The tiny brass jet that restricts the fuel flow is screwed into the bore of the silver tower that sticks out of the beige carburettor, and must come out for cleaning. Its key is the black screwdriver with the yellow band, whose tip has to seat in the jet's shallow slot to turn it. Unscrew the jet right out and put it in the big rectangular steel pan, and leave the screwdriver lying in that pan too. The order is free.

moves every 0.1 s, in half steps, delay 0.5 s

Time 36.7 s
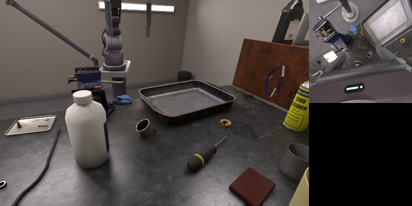C527 R480515404500600500600500504110e460453463

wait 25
R488504507502506499460
R472508516506514498460
R449516529509524494460
R428522542510534494500
R411528553514542492460
R402532557516546491460
R400538557516548491460
R400544557516548491460
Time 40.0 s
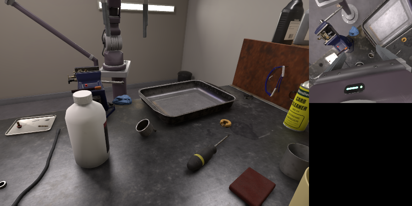C527 R474517407502600503600498495104e457452465

R403548558518546491476
R402552557518546491500
R404558556517546493500
R405562553517544493500
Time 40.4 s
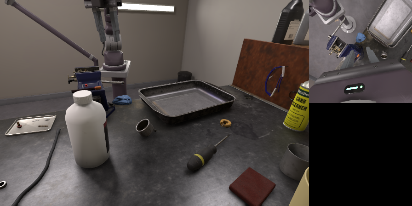C527 R456524418511599511593493465024e450450472

R407566552517544493500
R410568549515542494500
R417570546513538495500
R427572544513536495500
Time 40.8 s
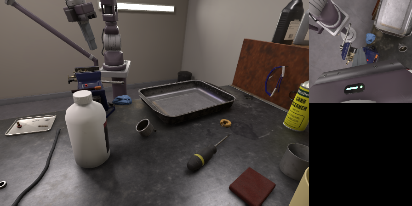C527 R434536430525596516573492433000e446450471

R448576538512528497500
R473578530508520499500
R498576522504510500500
R513568516
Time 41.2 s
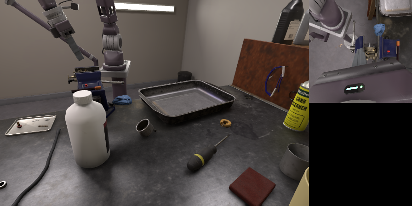C527 R419548439535592517553495416000e438453459

R517554510
R516538507501500502500
R510526504
R507520501
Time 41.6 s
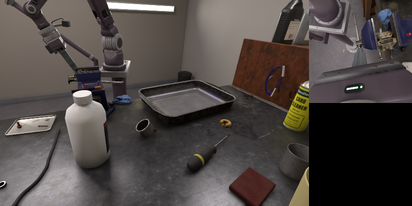C527 R413563446540590516539499408000e429460448

R507522501
R510522503
R510520503
R512516504
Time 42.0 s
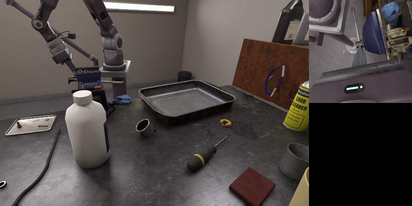C527 R415572447539591516539500408000e427463444

hold
hold
hold
R510504503500500500500
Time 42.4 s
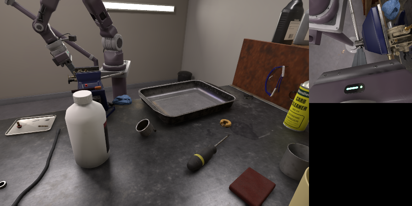C527 R415574447538591516539500408000e426464442

R507498501
R495490498499500503500
R478484489
R458486480498500505500
R443494476
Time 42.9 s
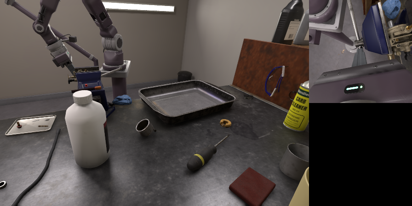C527 R415574447538591516539500408000e426464442

R432504469499500503500
R424510466
R429514468
R437514471
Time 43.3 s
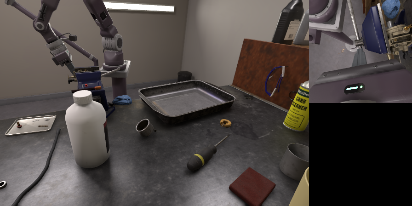C527 R412572446536592515539500408000e426463443

R452510478
R469506487
R484504493
hold
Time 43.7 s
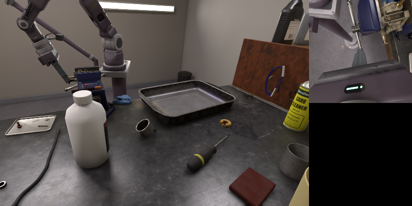C527 R398573439535592515539500408000e418470438

hold
hold
hold
hold
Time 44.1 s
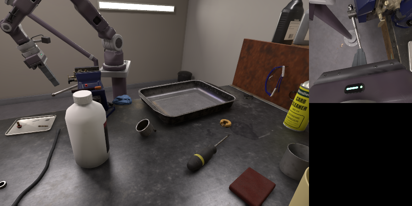C527 R390575436535593515539500408000e413474436

hold
R503510501
R505522502
R508540503501500497500
R510554504503500492500
R516562507507500484500
R520560507510500477500
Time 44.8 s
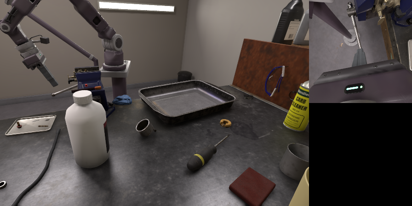C527 R389575435535593514539500408000e413474436

R521558509512500471500
R518554508512500471500
R518550508509500479500
R521544509507500484500
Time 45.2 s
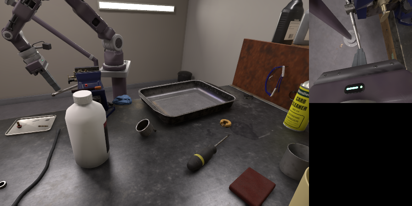C527 R392585436540590517539500408000e408481432

R523536508
R521528509501500497500
R516520507500500500500
R510514504
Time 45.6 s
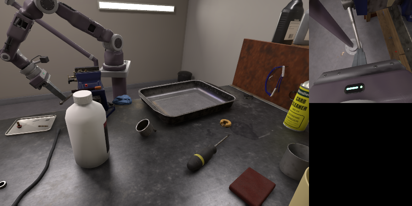C527 R395595438555580523539500408000e398496428

R506510504
hold
hold
R503506501
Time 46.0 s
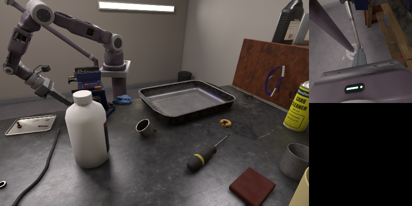C527 R400602440559577525539500408000e397501426

hold
R498502501501500502540
R490492497
R479472491
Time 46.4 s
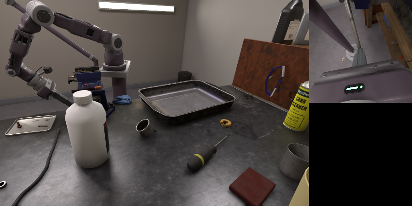C527 R400602440560576525539500408000e397501426

R465448484
R460426481
R462408481
R468392480e515454520
R475380482e519450520
R484376483499500498500
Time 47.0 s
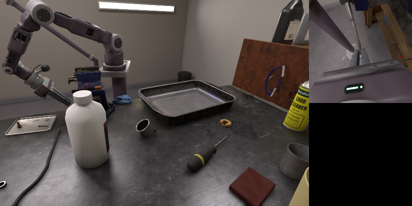C527 R397597438559577526539500408031e397499427

R491376484499500498500
R511390478497500499500
R536406471494498500500
R564428461489498500500
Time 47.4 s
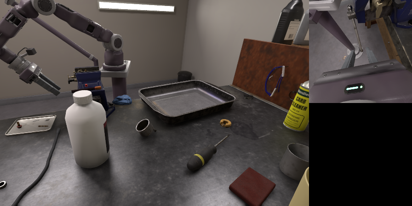C527 R390573434559577525539500408040e400490431

R589446453486498501500
R607460449482498503500
R612466446482498503500
R614466446482500503500
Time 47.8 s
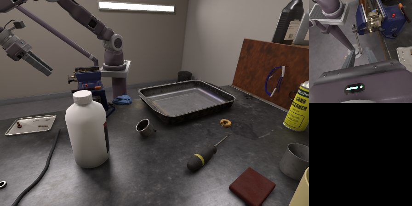C527 R393552429558578523540498408040e406479436

R616466445482500503500
R618468444480498504500
R618474444480498504500
R618482444480498504500
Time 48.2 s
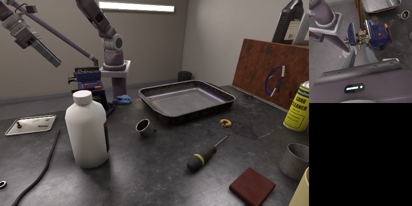C527 R411545420555582516541489410040e422466441

R618492444480498504500
R620500443480500504500
R620506443480500504500
R621508443480498504500
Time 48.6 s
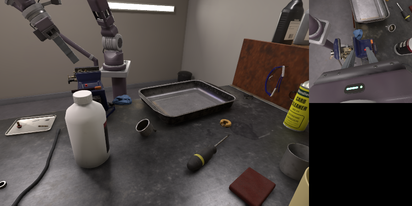C527 R434539409552585506543480412040e436458448

R619508442480498504500
R619510442480498504500
R620512443480500504500
R620518443478500504500
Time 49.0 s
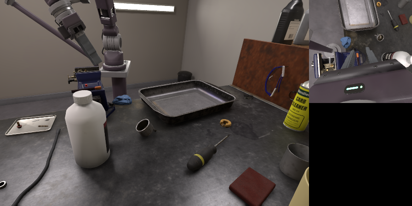C527 R458539398549587495545470416040e446455453

R616526445478498504500
R616534445479498502500
R614542446479498502500
R612548446480500504500
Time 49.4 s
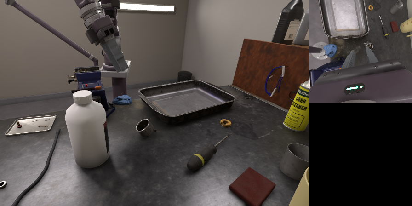C527 R484541385546588484548461422040e455456452

R610548447480498504500
R610548447480498504500
R610550447480498504500
R607552449482500503500
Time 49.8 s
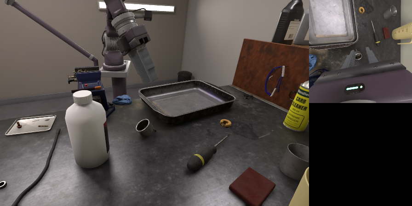C527 R504548375544586475550453427040e466461446

R599554452484500502500
R582556456486498502500
R561556465489498500500
R540550475494500500500
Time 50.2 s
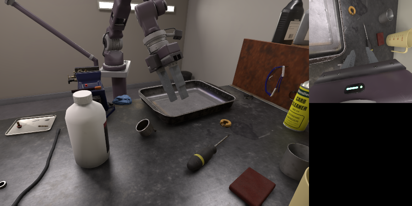C527 R526558365541584465553447434040e482472440

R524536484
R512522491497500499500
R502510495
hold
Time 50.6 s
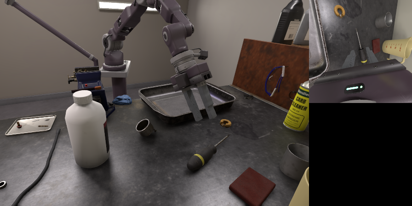C527 R543569356540582458555442439040e496487436

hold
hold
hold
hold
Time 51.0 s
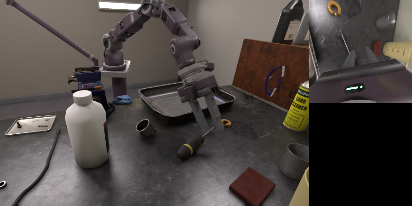C527 R546574354540581457554441440040e498492434

hold
R498500505504498505500
R492500512511496511500
R482498525519494520500
R474496532526490526500
R470496538529490529500
R467496537529490529500
R473498530523492525500
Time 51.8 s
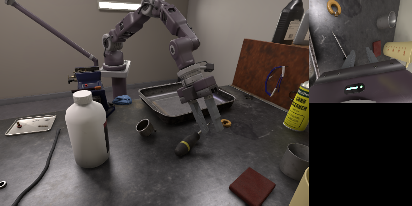C527 R545574355538582458556443440040e499492434

R482498520516494517500
R491500510
R497500503505498502500
R498500501503500501500
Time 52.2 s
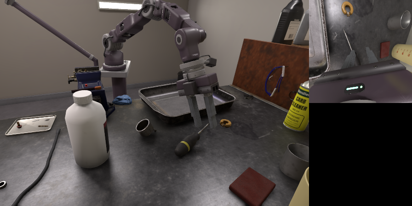C527 R540573361525594476568465436040e499496432

R500500500
hold
hold
hold
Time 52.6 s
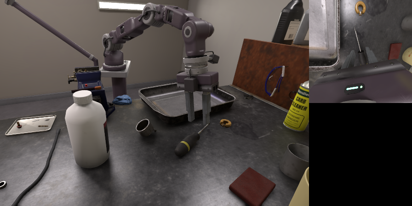C527 R537573365516598485573479435040e500500430

R502506499500500500476
R502514499
R504524499
R505532496499500498500
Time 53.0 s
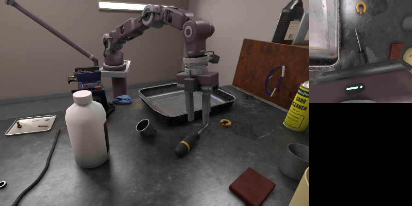C527 R537573365515598486573480435040e500501429

R507534495
R505532496
R505530496
R505526496
R503520497
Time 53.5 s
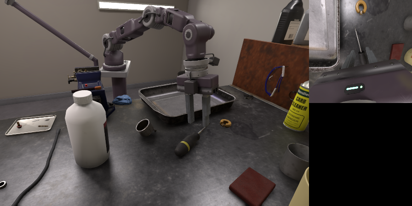C527 R538576365515598486573480435019e500503429

R501514497
hold
hold
R502500499500500500484
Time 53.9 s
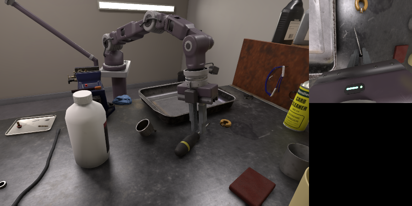C527 R539583364516598486573479435016e501507428

hold
R500500500
hold
hold
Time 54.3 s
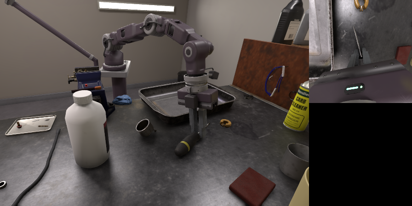C527 R539585363516598486573479435016e501508427

hold
R498500501
hold
hold
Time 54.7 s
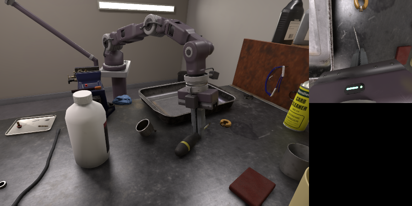C527 R539585363516598486573479435004e501508427

hold
R501494502
R499484503
R499470503500498500500
R497460503501494502500
R491456510500482504500
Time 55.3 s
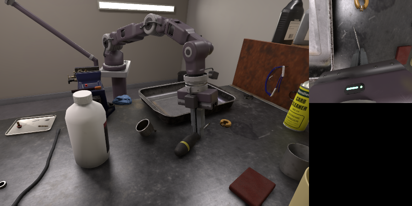C527 R539585363516598486573479435004e501508427

R486454519500470504500
R480458530500454506500
R474460538502440510500
R471464542501432513500e487458516
